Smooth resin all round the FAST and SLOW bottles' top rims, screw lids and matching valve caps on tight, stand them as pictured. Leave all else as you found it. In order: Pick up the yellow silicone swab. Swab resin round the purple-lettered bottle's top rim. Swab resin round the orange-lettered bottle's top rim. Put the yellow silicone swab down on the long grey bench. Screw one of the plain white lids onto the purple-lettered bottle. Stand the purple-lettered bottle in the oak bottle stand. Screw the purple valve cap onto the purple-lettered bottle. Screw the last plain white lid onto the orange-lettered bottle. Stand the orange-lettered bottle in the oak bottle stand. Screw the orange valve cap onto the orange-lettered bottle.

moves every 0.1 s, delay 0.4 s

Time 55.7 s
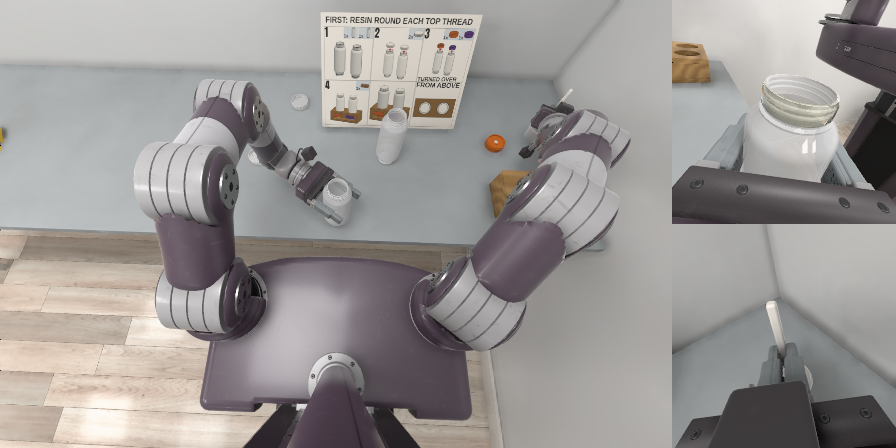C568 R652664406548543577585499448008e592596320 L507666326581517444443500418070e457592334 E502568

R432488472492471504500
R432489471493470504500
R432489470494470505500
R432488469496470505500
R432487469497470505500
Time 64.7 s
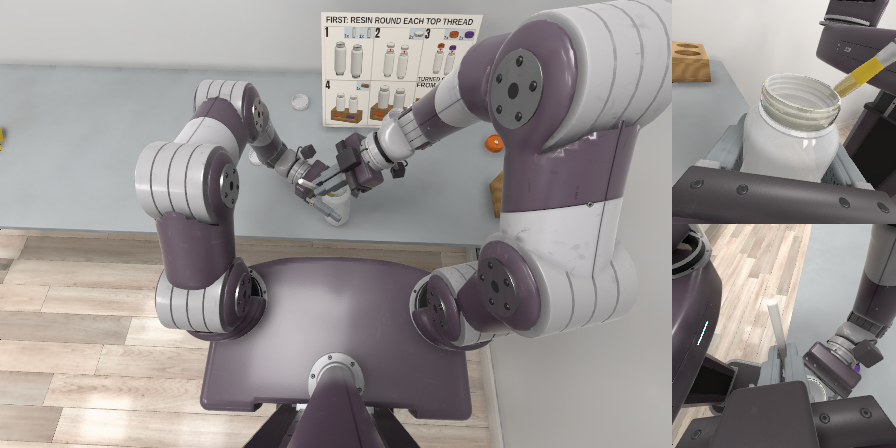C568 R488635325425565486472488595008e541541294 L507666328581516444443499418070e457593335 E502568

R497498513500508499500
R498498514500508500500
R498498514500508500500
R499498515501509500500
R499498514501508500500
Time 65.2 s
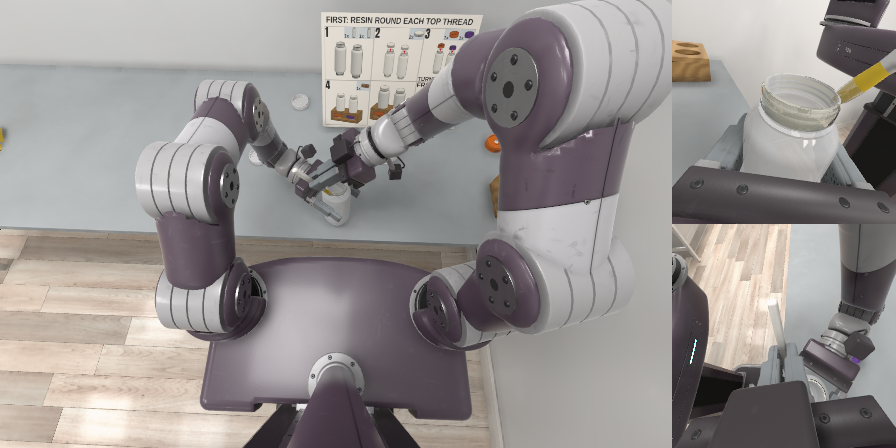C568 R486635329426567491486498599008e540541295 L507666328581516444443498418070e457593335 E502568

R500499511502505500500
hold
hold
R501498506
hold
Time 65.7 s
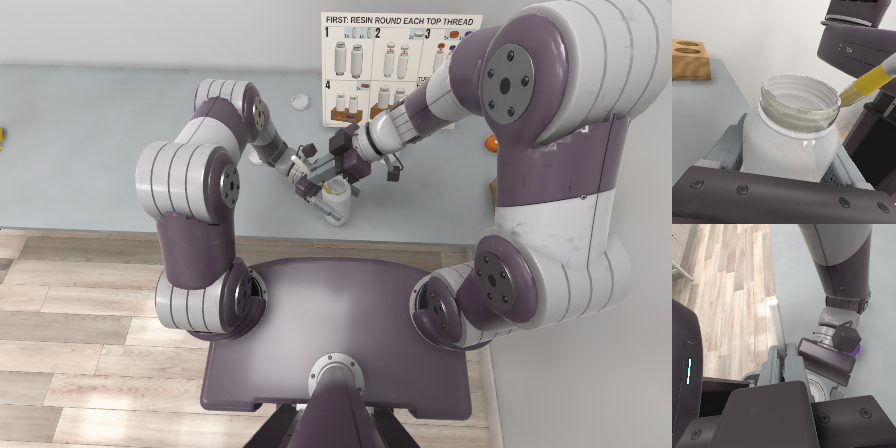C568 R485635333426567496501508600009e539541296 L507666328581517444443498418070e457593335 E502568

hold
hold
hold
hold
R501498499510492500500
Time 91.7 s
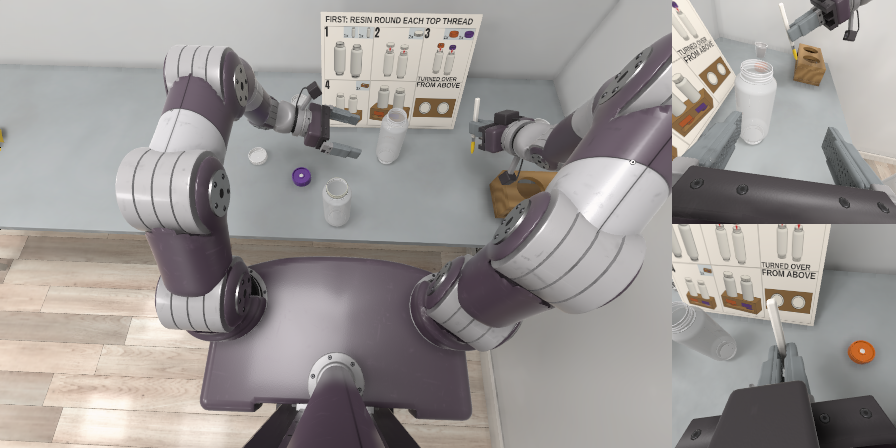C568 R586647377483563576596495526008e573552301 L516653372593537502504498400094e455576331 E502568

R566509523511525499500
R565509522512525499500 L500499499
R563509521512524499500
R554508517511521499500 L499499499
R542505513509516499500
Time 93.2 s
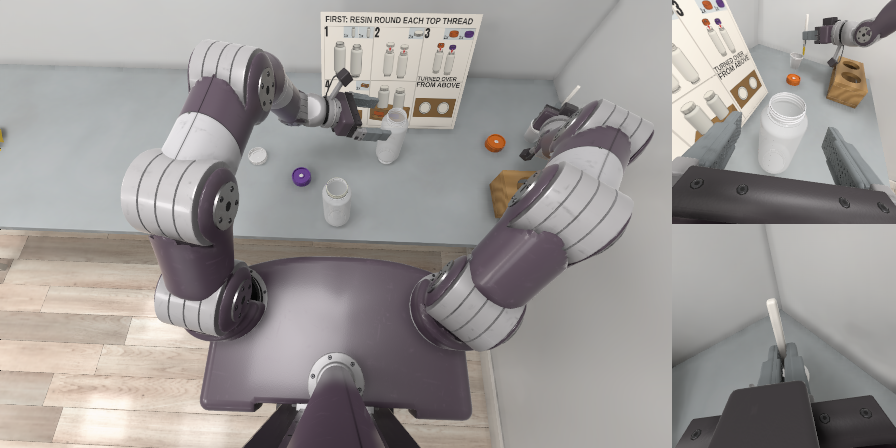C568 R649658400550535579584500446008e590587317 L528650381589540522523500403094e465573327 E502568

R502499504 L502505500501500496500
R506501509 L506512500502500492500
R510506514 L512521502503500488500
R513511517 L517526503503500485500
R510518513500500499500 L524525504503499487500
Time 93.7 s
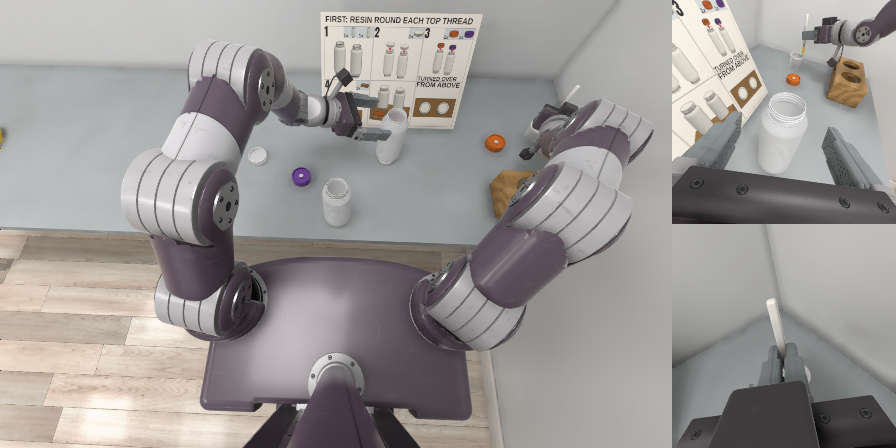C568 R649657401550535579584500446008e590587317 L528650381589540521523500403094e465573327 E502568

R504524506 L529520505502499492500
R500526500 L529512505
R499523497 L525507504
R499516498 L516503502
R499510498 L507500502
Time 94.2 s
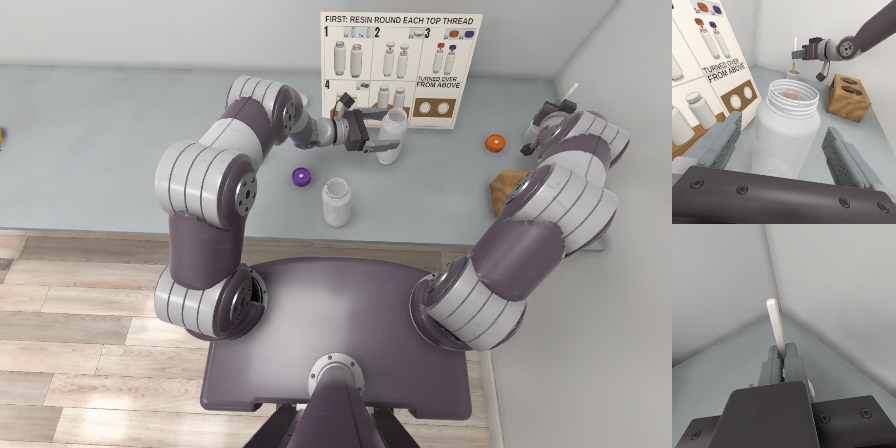C568 R654664408550535579584499446008e592597320 L537662383595519523523500403094e469591333 E502568

R498504499 L502499501
L500499499500500499500
hold
L499499499500500500460
Re498506497 L499499499501500500460e500501502
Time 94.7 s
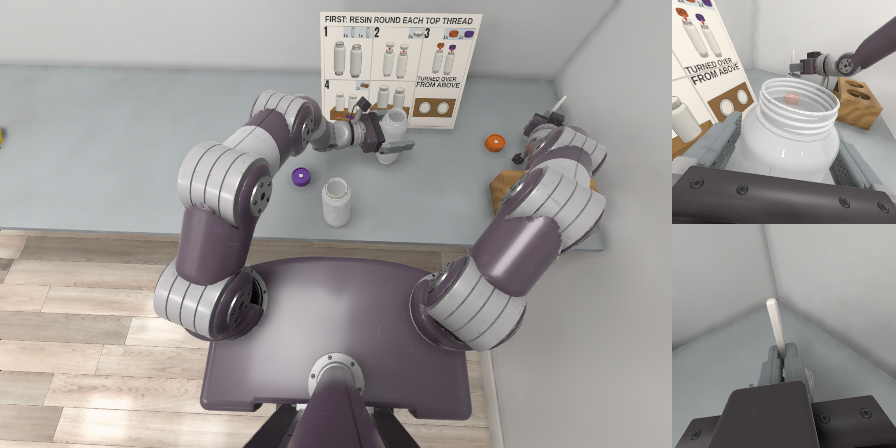C568 R654674408551534579584499446008e593607322 L546665385596518523523500403094e476599334 E502568

L499499499501500500460
L499499499500500500490
L499499499500500500490
L499499499500500500490
L499499499500500500490
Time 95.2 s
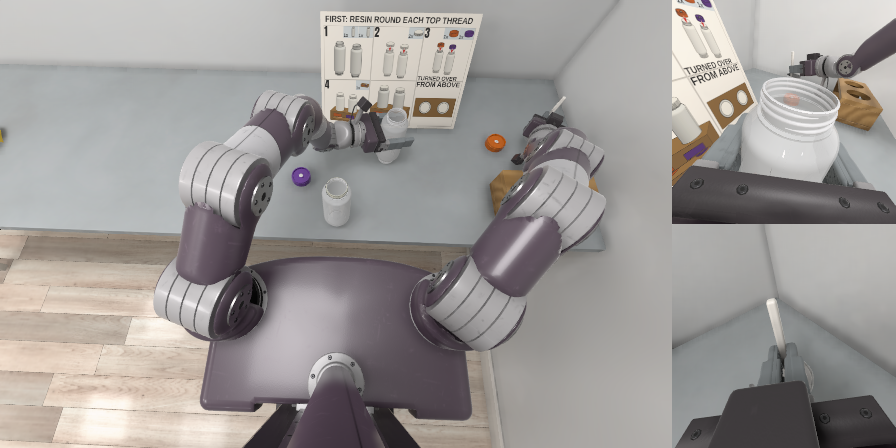C568 R654674408551535579584499446008e593608321 L547665385596517523523500403072e476599334 E502568

hold
hold
hold
hold
hold
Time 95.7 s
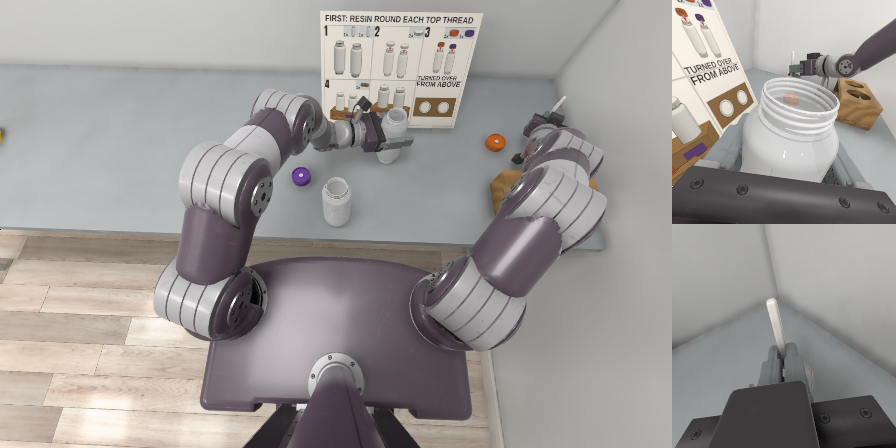C568 R654674408551535579584499446008e592608321 L547665385596517523523500403071e476599334 E502568

hold
hold
R499498498 L498499499
hold
R499498498
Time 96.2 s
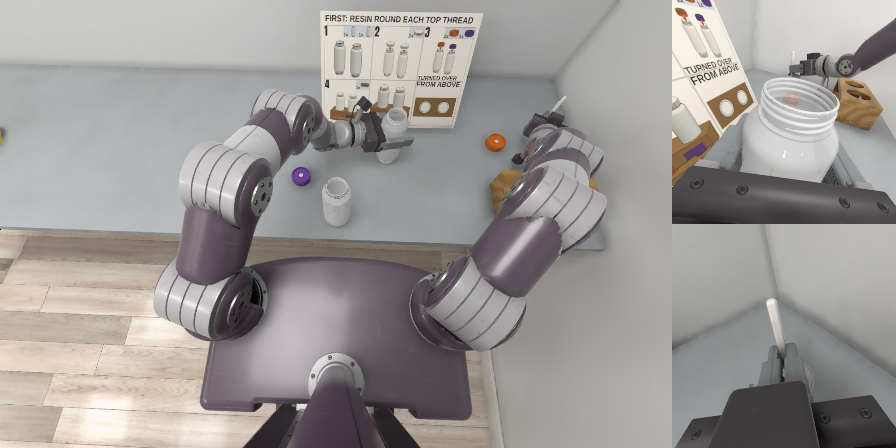C568 R654674408551535579584499446008e592608321 L547665385596517523523500403071e476599334 E502568

hold
hold
R499498499
hold
hold
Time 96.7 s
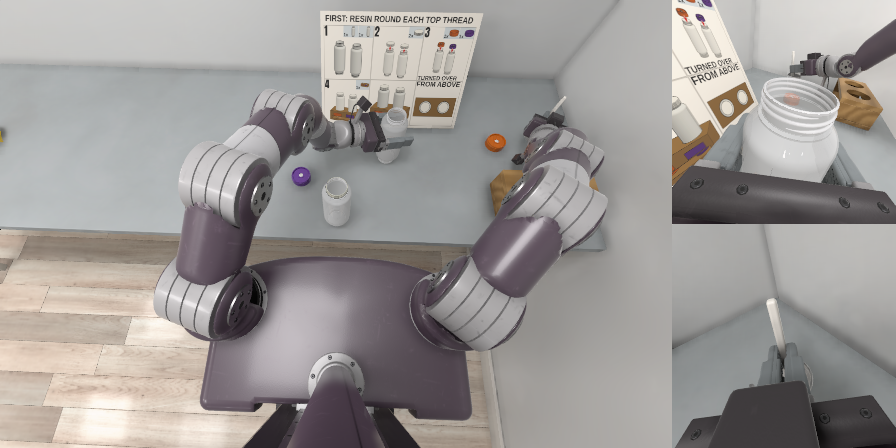C568 R654674408551535579584499446008e592608321 L547665385596517523523500403071e476599334 E502568

hold
hold
hold
R499492499
R499485499
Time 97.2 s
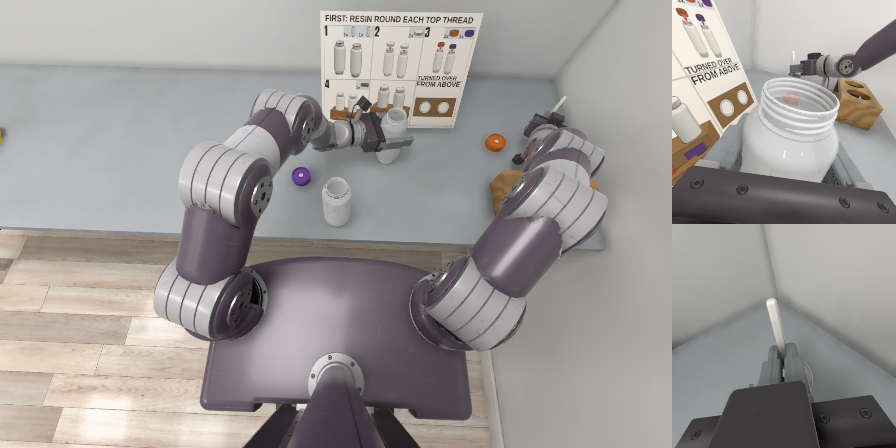C568 R654674408551535579584499446008e593608321 L547665385596517523523500403071e476599334 E502568

R499474499
R497466499500499500500
R487464497500495501500
R474468494500491501500
R457472490500485501500
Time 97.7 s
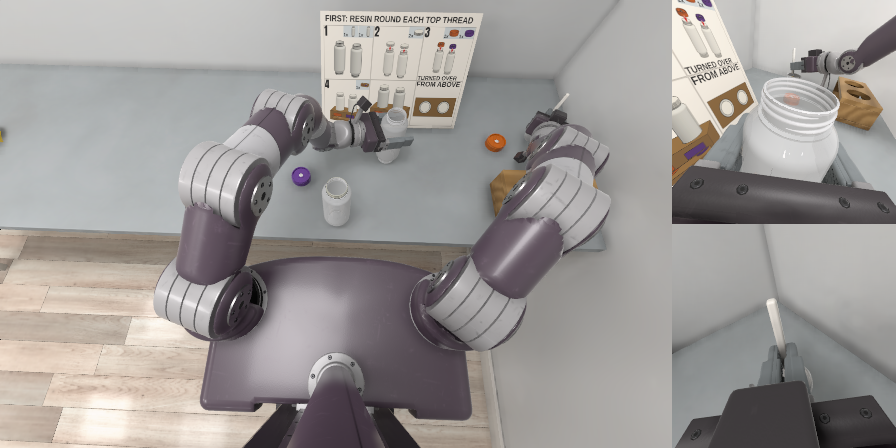C568 R654670408551535579584499446008e592605320 L547665385596517523523500403071e476599334 E502568

R442477487501480501500
R434480485502477502500
R431481484502476502500
R431481483502476502500
R431481483503476502500
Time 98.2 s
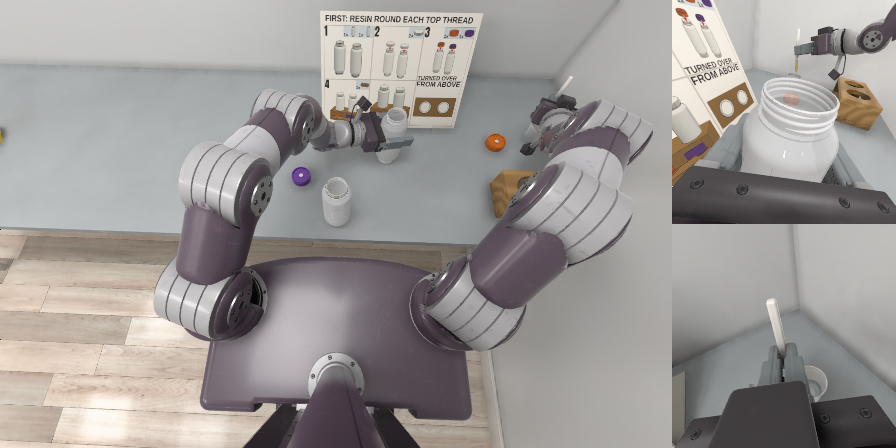C568 R642654404538535586592500460008e589587316 L547665385596517523523500403071e476599334 E502568

R430481483504476502500
R431481482504475501500
R431480481504475501500
R431480480505476502500
R430480480506476502500
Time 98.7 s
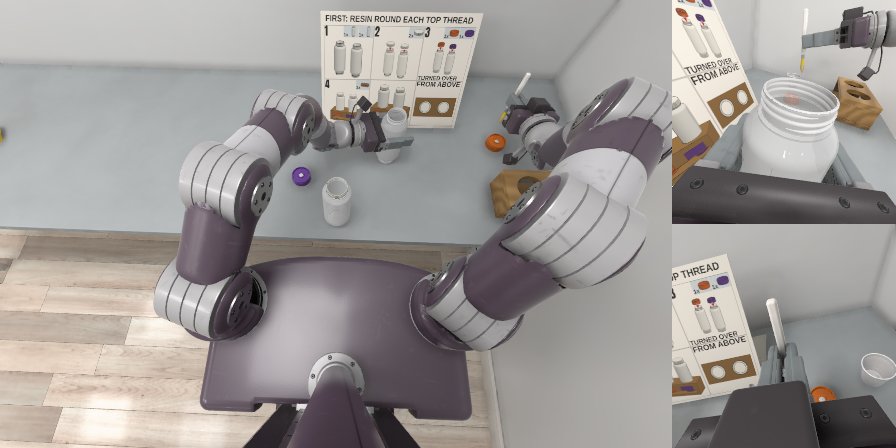C568 R607644396500532595600503499008e583571309 L547665386596517523523500403071e476599334 E502568

R431479480506476502500
R432479479506476502500
R434480479507477502500
R444487482506481502500
R456495486505485502500
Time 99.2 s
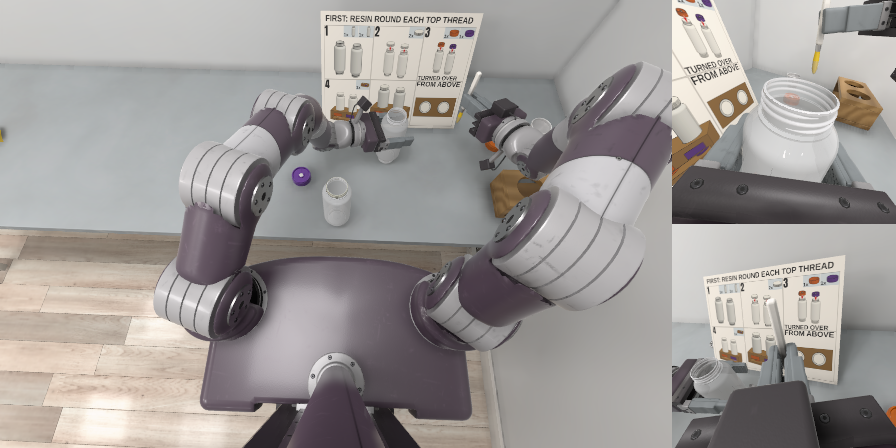C568 R572635386462524589592503539008e575563304 L547665386596517523523500403071e476599334 E502568

R473501492503491501500
R487505497 L499499499
R496503499501498500500
hold
hold
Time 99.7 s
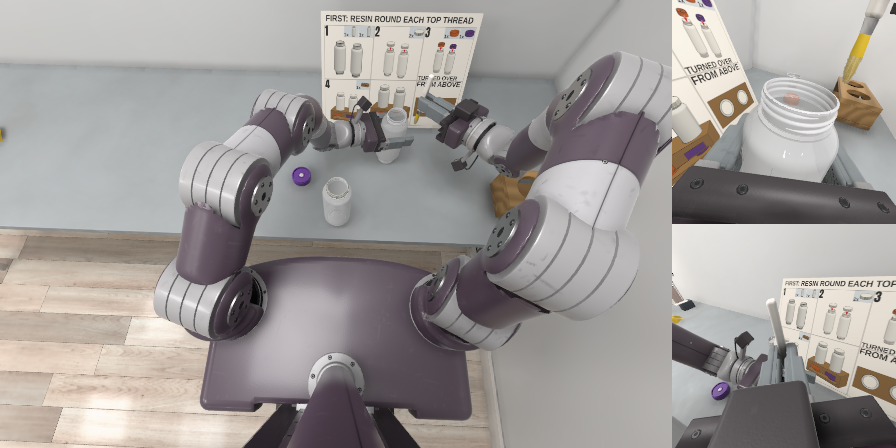C568 R546629378436516575576500565008e568560304 L547665386596517523523500403071e477599335 E502568

hold
hold
R499500499
hold
R499500499
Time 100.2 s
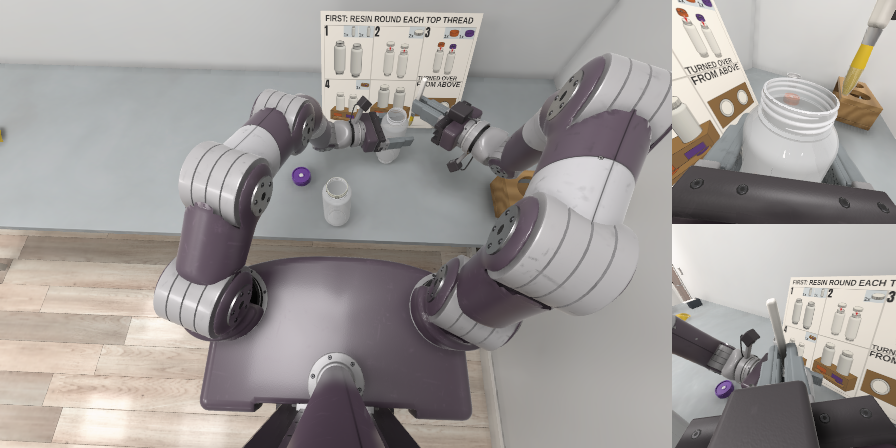C568 R543630378433514573573499568008e568561306 L547665386596517523523500403071e476599334 E502568

hold
hold
hold
R496498497507499505500 L499500499
R495497494514498509500 L499502499
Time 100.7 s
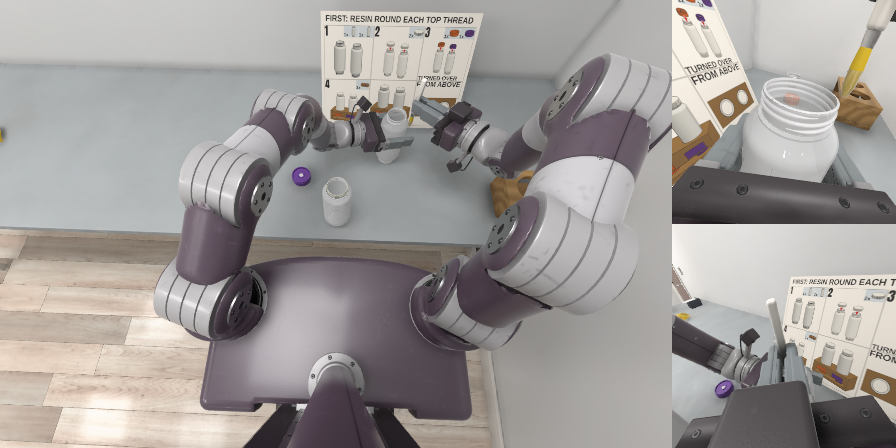C568 R543631378433514573573500568008e568562306 L547665386596517523523500403071e476599334 E502568

R498500493517498511500
R501503494518498512500 L499503499
R503504494519498512500
R504503493518498512500
R502502496512499508500
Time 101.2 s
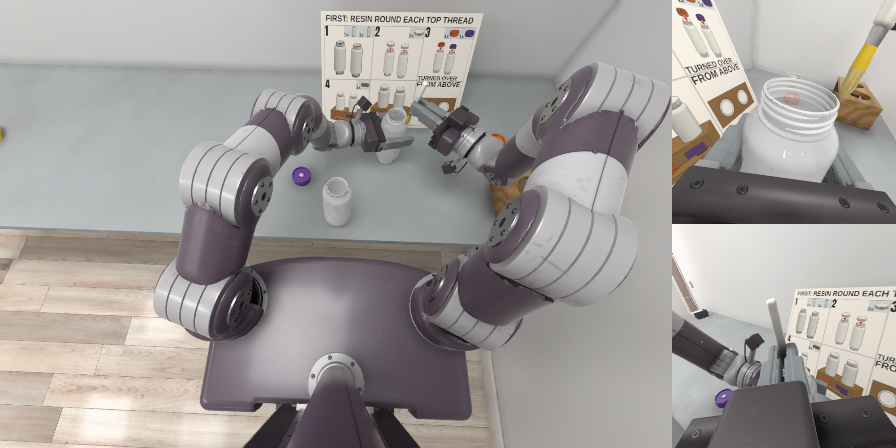C568 R542630377431504572572498569008e570566309 L547665386596517523523500403071e477599335 E502568

R499501500506500504500
hold
R497499502
hold
hold
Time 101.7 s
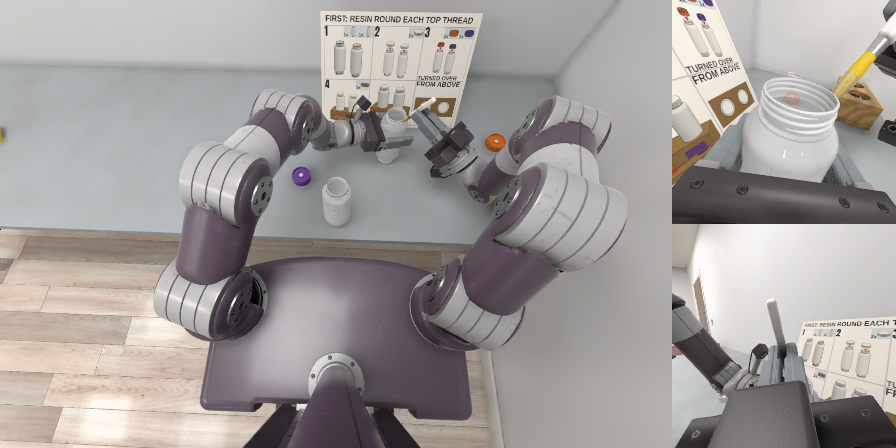C568 R543632374431469565570491570008e574585317 L547665386596517523524499403071e476599335 E502568

R500500503
R501500505
R503500506500501500500 L500504497
R503500507499503501500
R504499508497505504500
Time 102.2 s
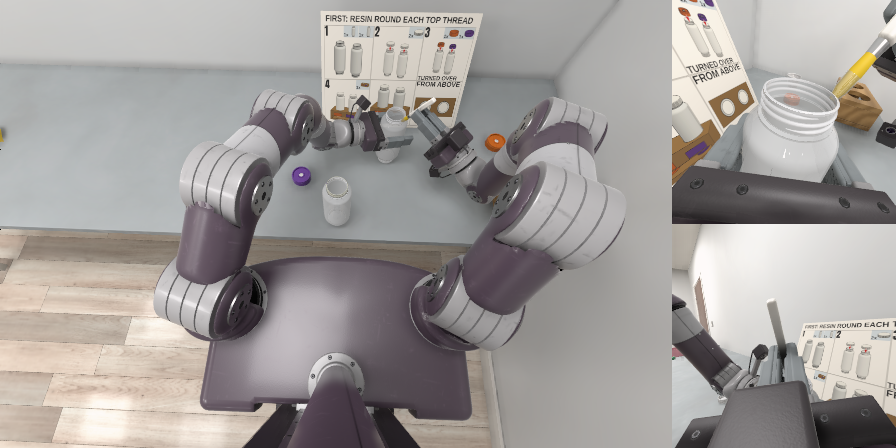C568 R543632374431468565571491570008e574586318 L547665387596517523524499403070e476599335 E502568

R505499509494506507500
R506499510492507508500
R505499509492507508500
R503498509491507508500
R502498509490506507500
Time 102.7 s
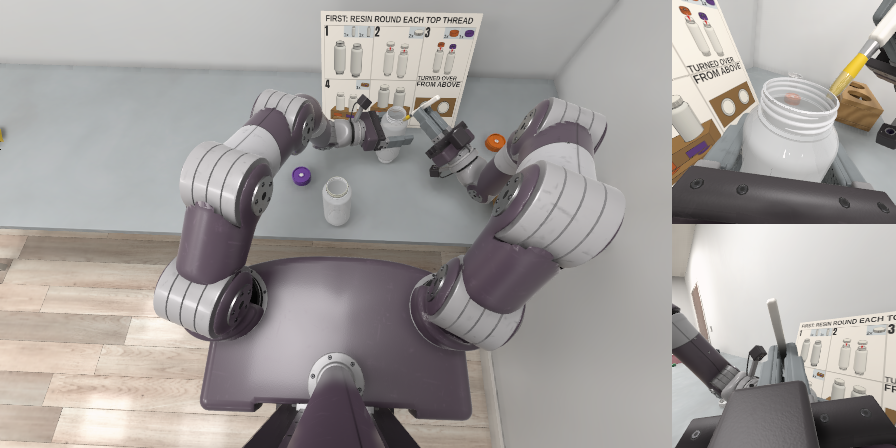C568 R546633376434468568572499569008e575587318 L547665387596518523524498403070e476599335 E502568

R501498509489505506500
R501498510489505506500
R500498510489505505500
R499498510489505504500
R498498510490505503500
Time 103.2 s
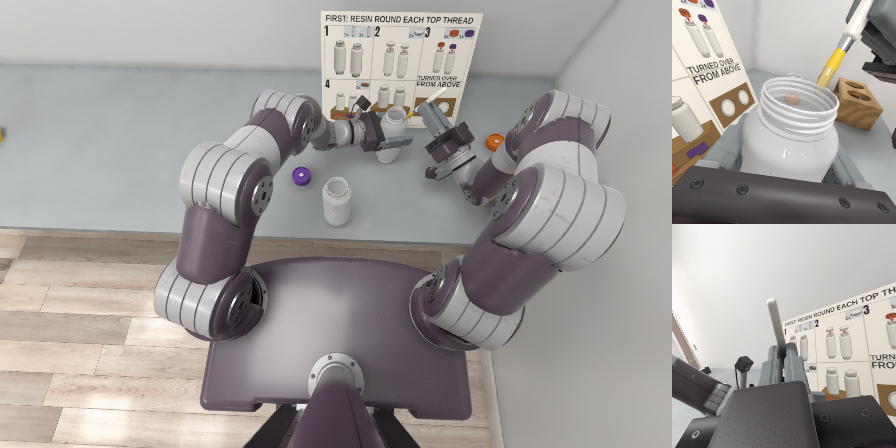C568 R548633380446473580578520560008e573583318 L547665386596517523524499403071e476599335 E502568

R498498510489504503500
R497498511489504502500
R496498510490503501500
R495498510490502500500
R495498511491502500500
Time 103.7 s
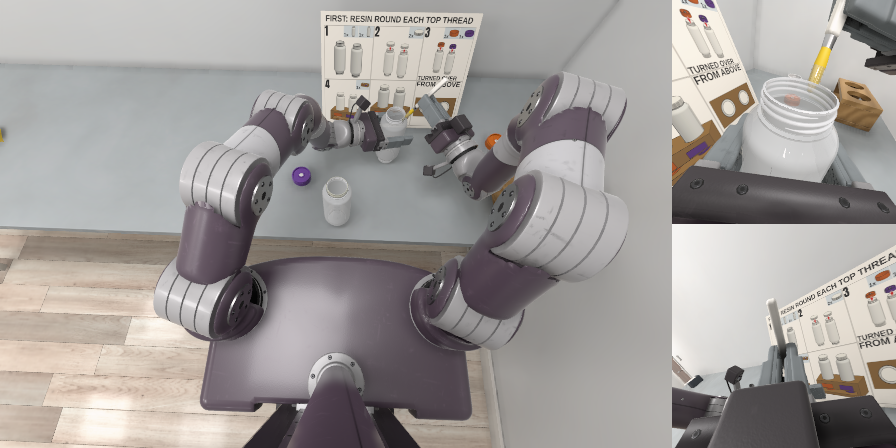C568 R549633384454489588581536547008e569575316 L546665387596516523524499403071e476600335 E502568

R493498510491502499500
R493498509491501498500
R492498509492500498500
R491498509492500498500
R490499508492499497500
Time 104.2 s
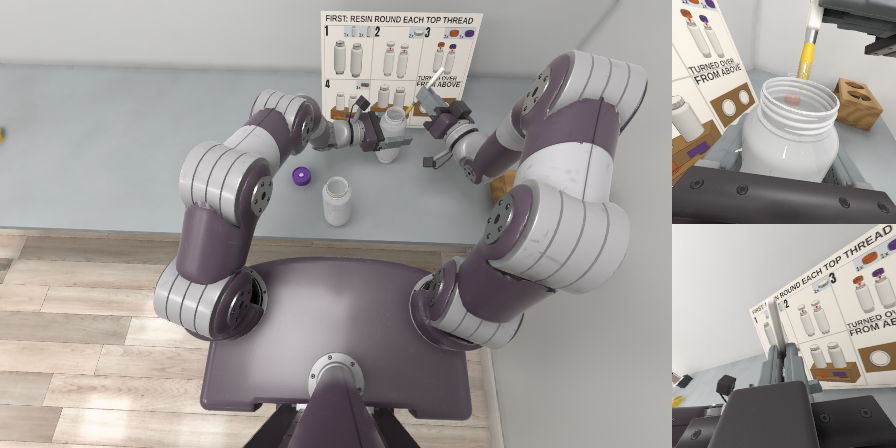C568 R549633389458507591583543535008e565565313 L546665387596516524524499403071e476599335 E502568

R490499506493499497500
hold
hold
hold
R495499501500499502500
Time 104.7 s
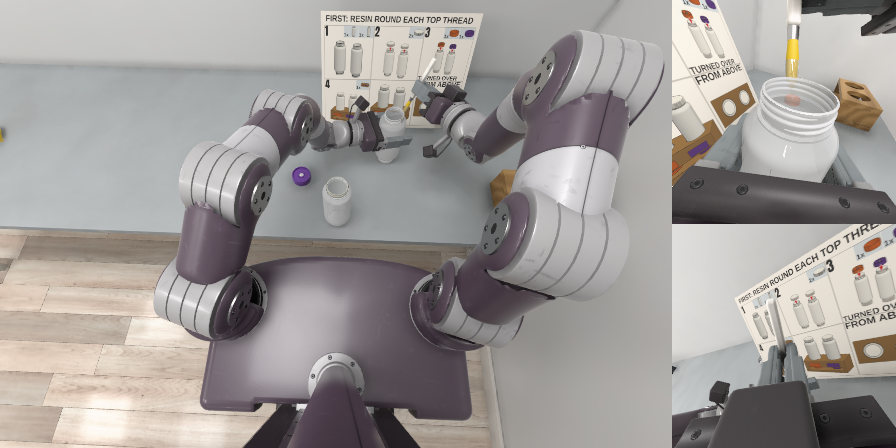C568 R546633394460526588587540528008e561558311 L546665386596516524524499403071e476599335 E502568

hold
hold
hold
hold
hold
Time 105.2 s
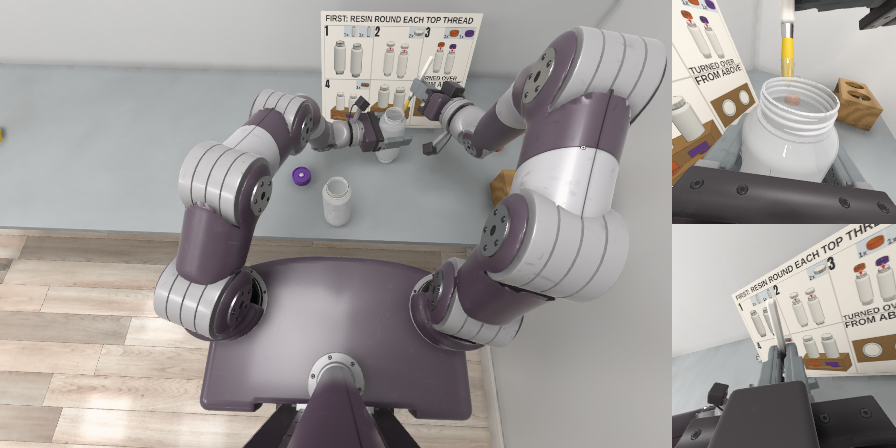C568 R545632394460528587588538528008e560557310 L546665386596516524524500403071e476599335 E502568

hold
hold
hold
hold
hold
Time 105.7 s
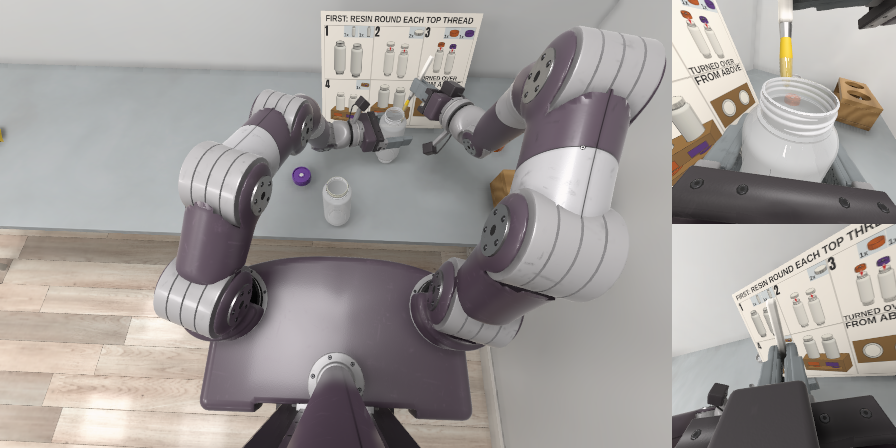C568 R545632394460528587588538528008e560557310 L546665386596516524524500403071e476599335 E502568

hold
hold
hold
hold
R494499501498499501500
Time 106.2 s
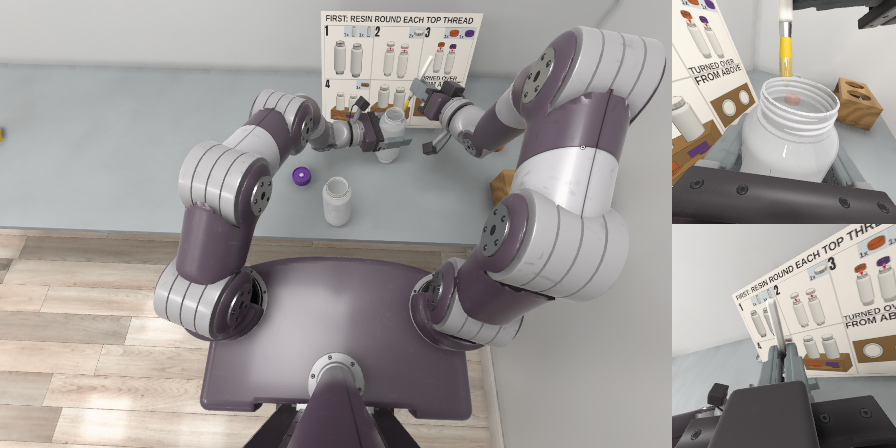C568 R545632394460528587588538528008e560557310 L546665386596516524524500403071e476599335 E502568

R492499503496498499500
R490500505495498497500
R489500505494497497500
R488500505494496496500
R488500503495496496500
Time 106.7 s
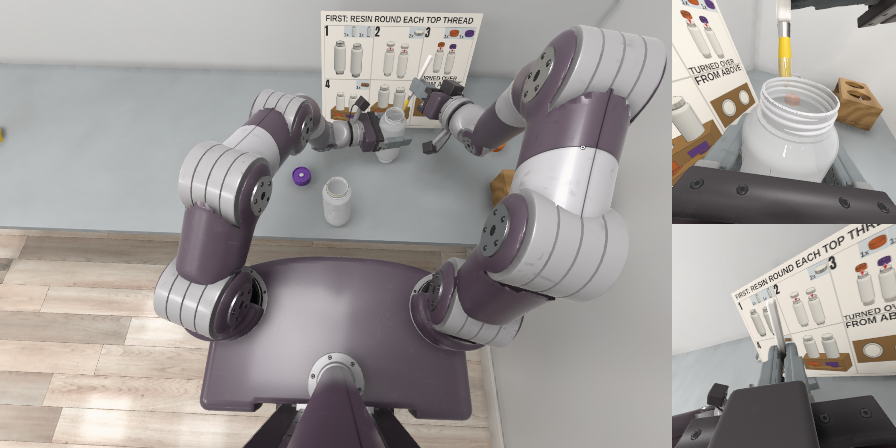C568 R545632395460530587588537528008e559557310 L546665386596516524524500403071e476599335 E502568

R488500502496496496500
R488500501496495495500
R488500500496495494500
R489500499496494494500
R489500498497494495500
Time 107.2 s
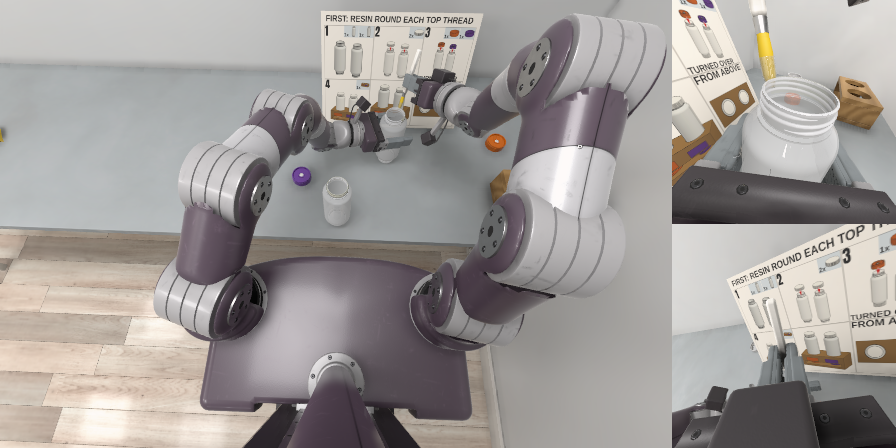C568 R541632398459540582590531530008e557554310 L546665386596517524524501403070e476599335 E502568

R490500498498494495500
R490500497498493494500
R490500496498492494500
R490500496499492494500
R490500495500492494500
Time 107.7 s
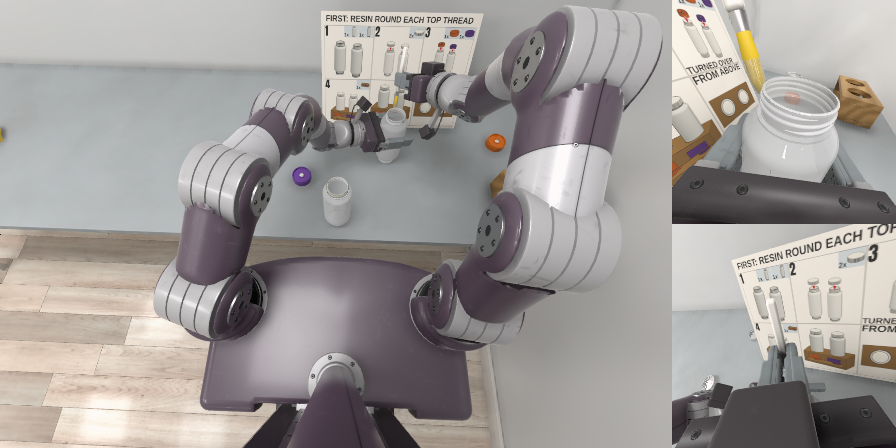C568 R535632399456548576590522538008e554552311 L547665386596518523524501403070e477599335 E502568

R491500495500492495500
R492500495500492496500
R495499496500495497500
R498499497
hold
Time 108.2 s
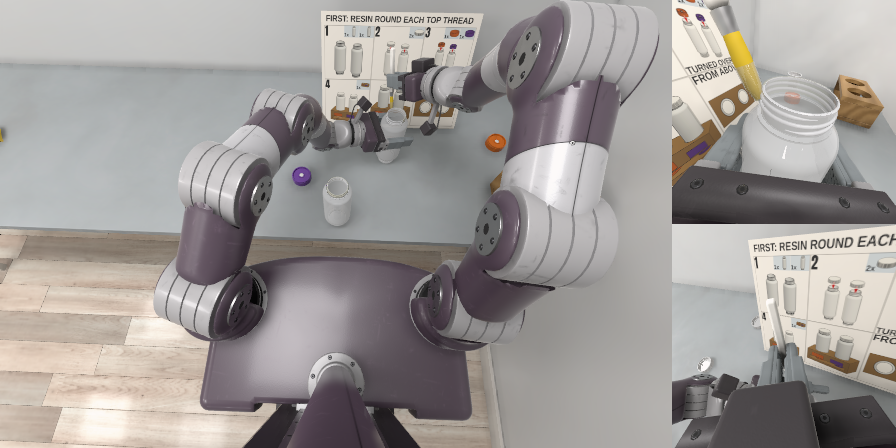C568 R530632398452553570586511550008e553551311 L547665386596518523524501403070e477599335 E502568

hold
hold
hold
hold
hold
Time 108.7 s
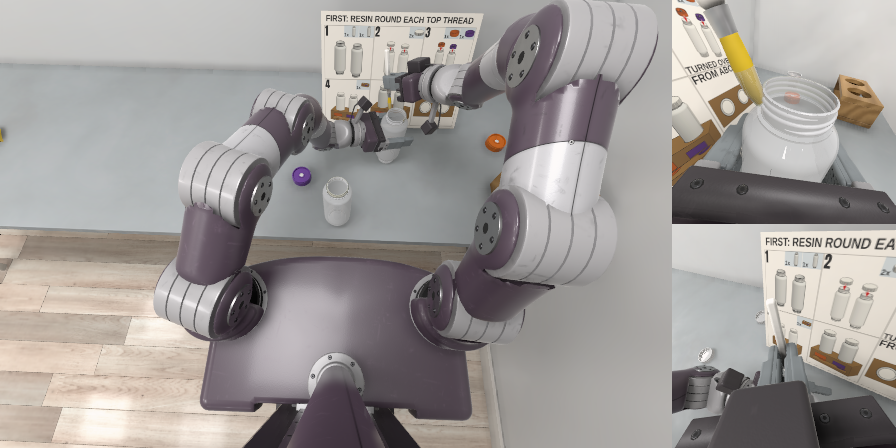C568 R529633398450554567583508555008e553551311 L547665386596518523523501403070e477599335 E502568

hold
R496499495501493497500
R493500492503487494500
R493500491503488494500
R495500491501493497500
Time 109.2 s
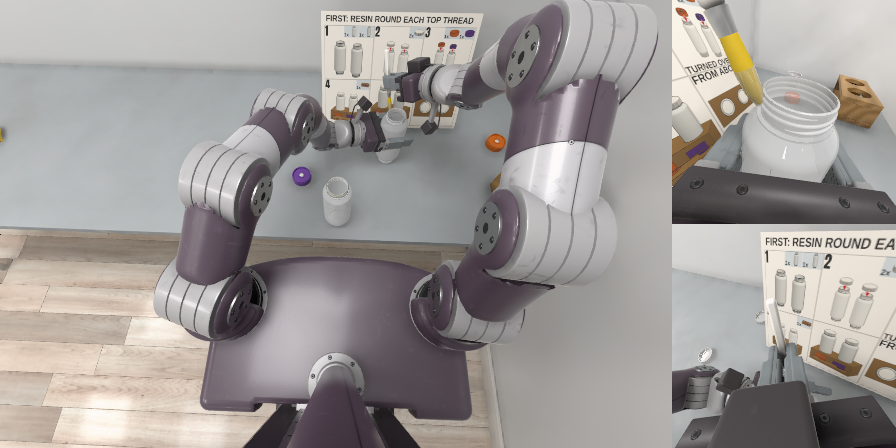C568 R529633398450554567583508555008e553551311 L547665386596518523523501403070e477599335 E502568

R495500491501494498500
R495500490501492497500
R495500491502491496500
R496500491502491496500
R498500493
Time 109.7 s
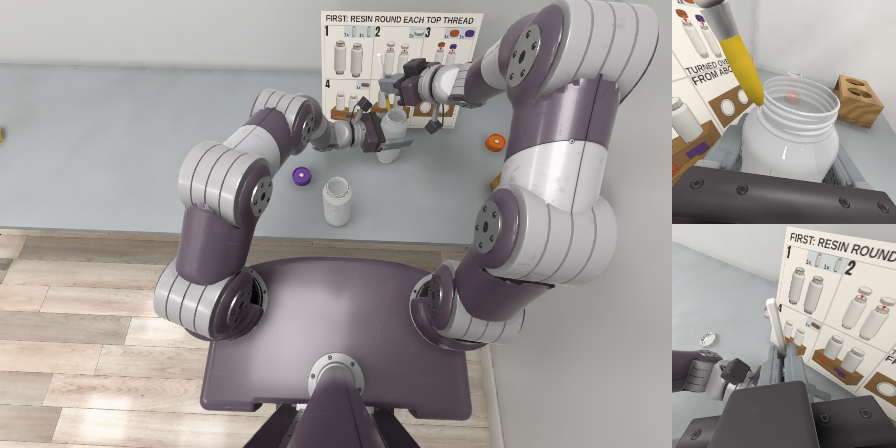C568 R526632395443554562573499568008e553551311 L547665386596518523524502403070e477599335 E502568

R500500496500498499500
hold
hold
hold
hold
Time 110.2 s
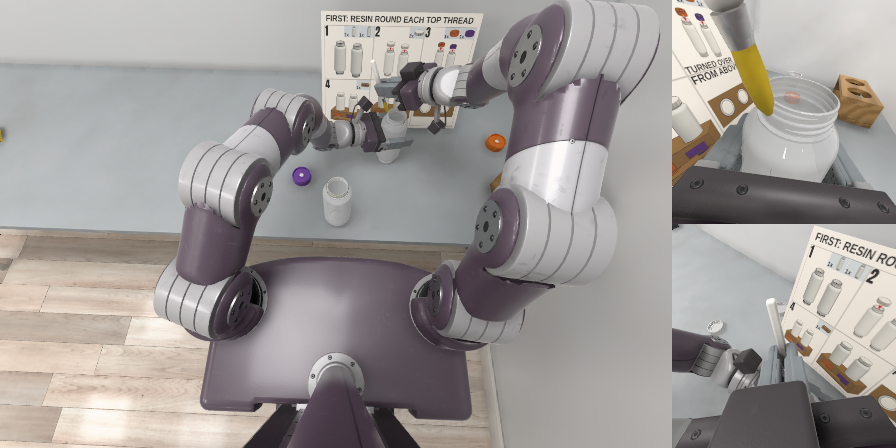C568 R523633392438554557564492577008e553551311 L547665386596518523523501403070e477599335 E502568

hold
hold
hold
hold
R500498500500501500500
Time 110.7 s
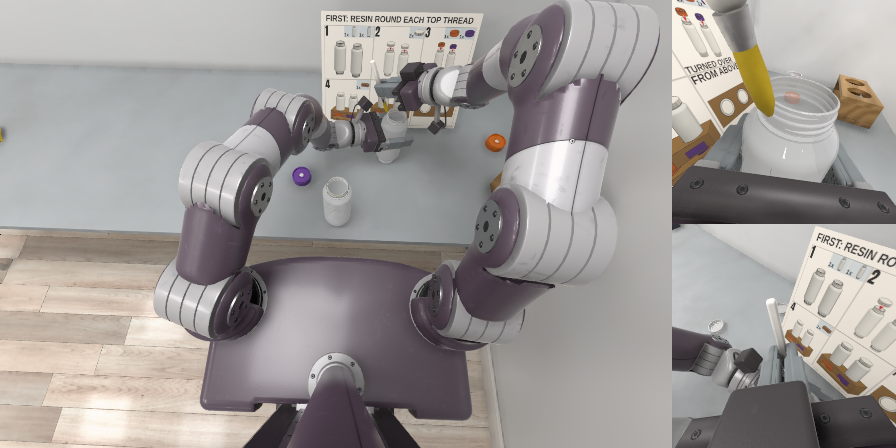C568 R523633392438554557563492577008e554551312 L547665386596518523523501403070e477599335 E502568

R500494502501502502500
R505486503503503506500
R513480502505506508500
R529481502504512507500
R544487503501517505500
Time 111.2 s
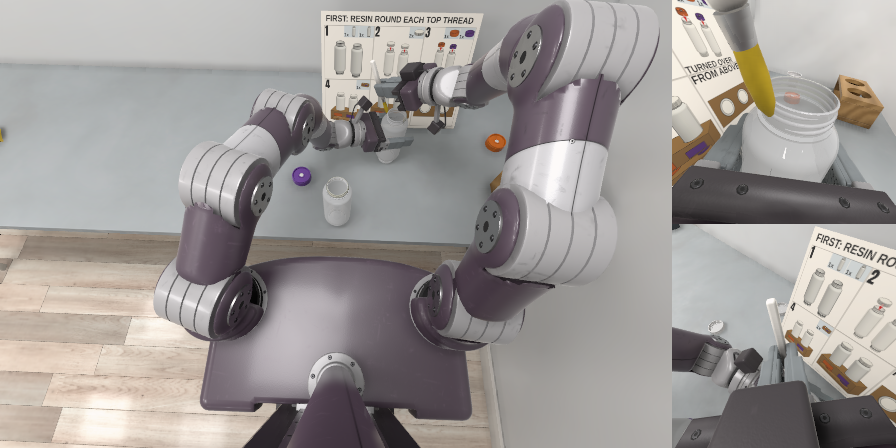C568 R523632392438554557564492576008e553551311 L547665386596518523523500403070e477599335 E502568

R557495505497520502500
R566503506494522499500
R569508507494523498500
R570511507494522498500
R570513506495522499500
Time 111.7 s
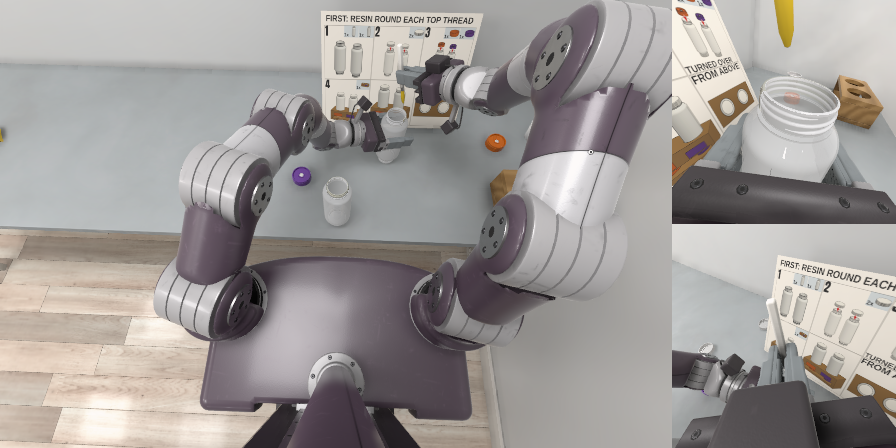C568 R535625394443544569576496565008e557549307 L547665386596518523523500403070e477599335 E502568

R569514505496521499500
R568516505497521498500
R568517505498521498500
R568519504499521499500
R567519504499521499500
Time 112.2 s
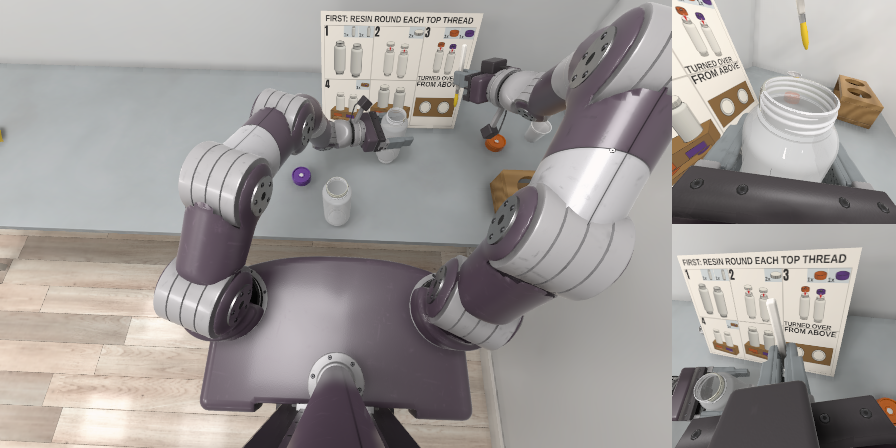C568 R574630398475552581596501529008e566550306 L547665386596518523523500403070e476599335 E502568

R567521504500521498500
R566522504500522498500
R565524503501522499500
R563525502502522498500
R560526502503522498500
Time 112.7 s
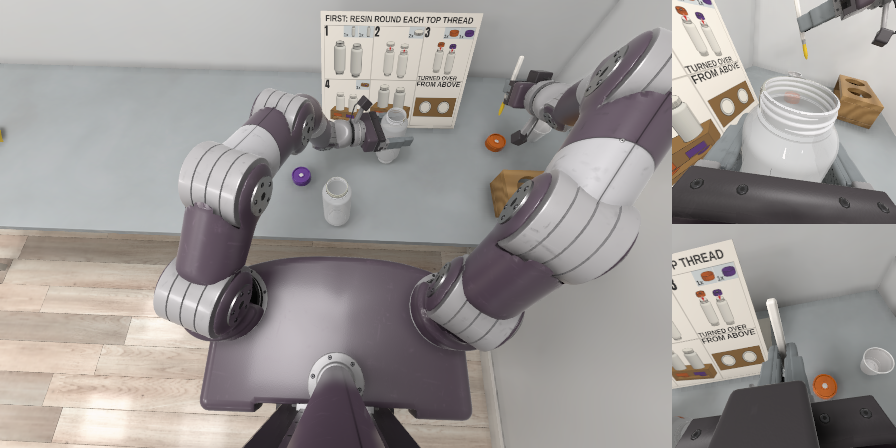C568 R606639400503555583600500497008e577558310 L547665386596519523523500403070e476599335 E502568

R554525501503521498500
R538518500502515498500
R522510499501509498500
R509504499501505499500
hold
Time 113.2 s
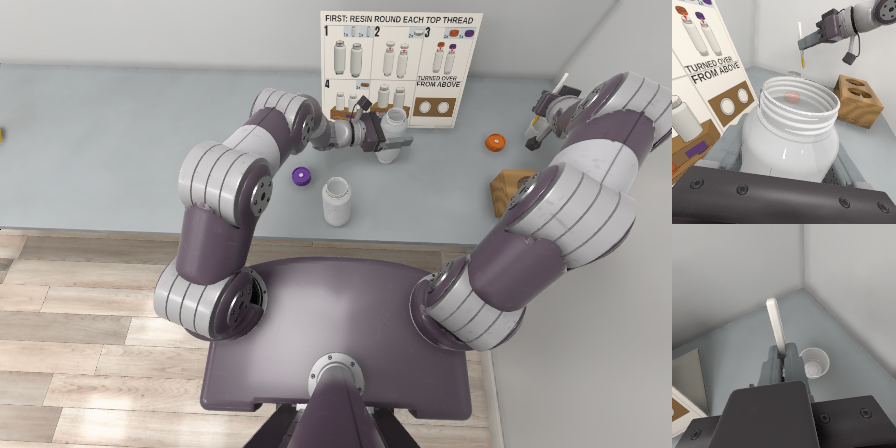C568 R639652402534553578592500460008e587575316 L547665386595519523524500403070e476598335 E502568

hold
hold
R499499500
hold
R499499500
